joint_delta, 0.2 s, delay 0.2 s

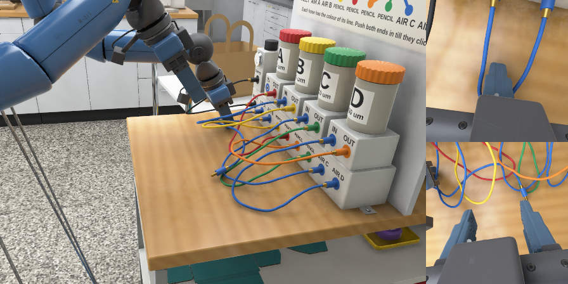R joints -38 -4 122 -19 -92 33, 444 -23 181, 53 0 -85, 0 -100 0, 60. L joints -10 10 79 -5 -64 11, 586 147 19, 42 0 -91, 0 -100 0, 0. Torso joints 831. Base. Camera 286 -693 415, 26 85 -46, 96 -27 5

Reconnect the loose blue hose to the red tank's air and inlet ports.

R499499501499500501500 L504494526518402489501 B500500500
